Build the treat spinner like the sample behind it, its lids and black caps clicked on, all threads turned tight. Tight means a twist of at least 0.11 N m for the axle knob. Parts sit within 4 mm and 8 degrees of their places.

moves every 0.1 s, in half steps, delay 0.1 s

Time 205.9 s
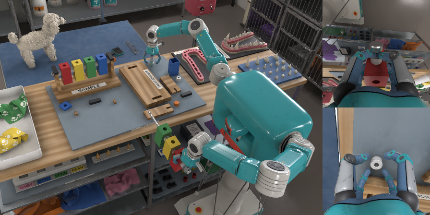C543 R501804675500600501499501400042t500473623i530500623m500528623r472500623e564724648 L543781459486596523477520405036t500510621i510500623m500460622r460500622e603712400

R501504501t500506498i492500498m500492498r509500497 Lt502478485i462508463m509541479r542505478
Rt500500499i498500500m500499500r501500500 Lt502478485i462508463m509541479r542505478
Rt500499500 Lt502478484i462508462m509541478r542505477
Lt502478484i462508462m509541478r542505477
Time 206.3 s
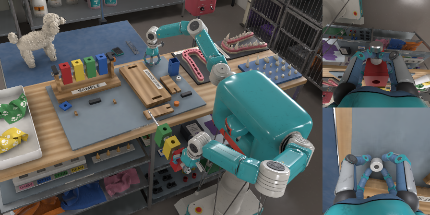C543 R501804676500600501499501400038t500474623i526500623m500526623r474500623e563724647 L543781459486596523477520405036t500510621i510500623m500460622r460500622e603712400

Lt502478485i462508463m509541479r542505478
Lt502478485i462508463m509541479r542505478
Lt502478485i462508463m509541479r542505478
Lt502478484i462508462m509541478r542505477
Lt502478484i462508462m509541478r542505477
Lt502478485i462508463m509541479r542505478
Lt502478485i462508463m509541479r542505478
Lt502478485i462508463m509541479r542505478
Lt502478484i462508462m509541478r542505477
Lt502478484i462508462m509541478r542505477
Lt502478485i462508463m509541479r542505478
Lt502478485i462508463m509541479r542505478
Lt502478485i462508463m509541479r542505478
Lt502478484i462508462m509541478r542505477
Rt500504500i497500500m500496500r504500500 Lt502478484i462508462m509541478r542505477
Ri496500500r505500500 Lt502478485i462508463m509541479r542505478
Rt500505500m500496500r505500500 Lt502478485i462508463m509541479r542505478
Rt500505500i496500500m500496500r505500500 Lt502478485i462508463m509541479r542505478
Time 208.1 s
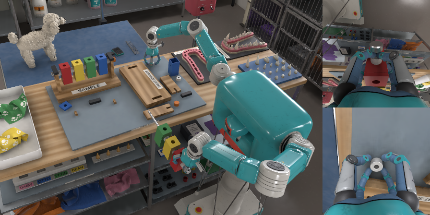C543 R501804676500600501499501400032t500477623i524500623m500523623r477500623e563724647 L543781459486596523477520405036t500510621i510500623m500460622r460500622e603712400

Rt500504500i496500500m500496500r505500500 Lt502478484i462508462m509541478r542505477
Rt500505500i496500500m500496500r505500500 Lt502478484i462508462m509541478r542505477
Rt500505500i496500500m500495500r505500500 Lt502478485i462508463m509541479r542505478
Rt500503500i496500500m500498500r506500500 Lt502478485i462508463m509541479r542505478
